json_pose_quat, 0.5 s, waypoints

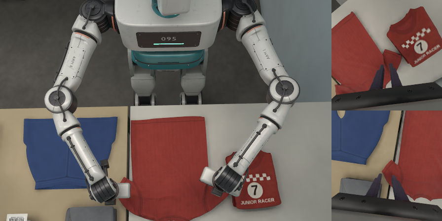R 611 -200 82, 0 0 -100, -1 100 0, 37. L 588 160 122, 0 0 -100, 41 91 0, 19. Base. Camera 649 -10 1246, -29 0 -96, 1 100 -1
{"right": {"position": [0.611, -0.200, 0.082], "rotation": [0.001, -0.005, 1.000, 0.001], "gripper": 0.037}, "left": {"position": [0.588, 0.160, 0.122], "rotation": [0.000, -0.211, -0.977, 0.001], "gripper": 0.019}, "base": [0.000, 0.000, 0.000]}

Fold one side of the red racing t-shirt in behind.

{"left": {"position": [0.523, 0.087, 0.121], "rotation": [-0.001, -0.156, -0.988, 0.000], "gripper": 0.025}}
